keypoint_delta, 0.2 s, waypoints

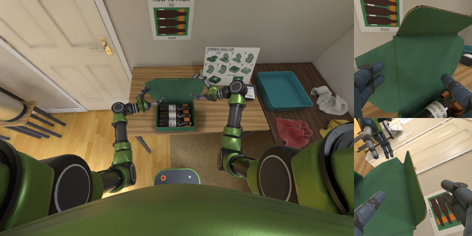R 104 582 499, -88 4 48, 13 -93 33, 89, tips 0 -54 146, 12 52 146, -12 53 147. L -128 672 510, 55 13 83, 83 5 -55, 90, tips 0 54 145, 12 -53 147, -12 -53 147. Base. Camera 912, 1 89 45, 100 -2 0

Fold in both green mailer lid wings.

R520526493500483517561544569t500500500i500501500m500500500 L471491504502514493496512500t500499501i500500500m500500500 B500500500
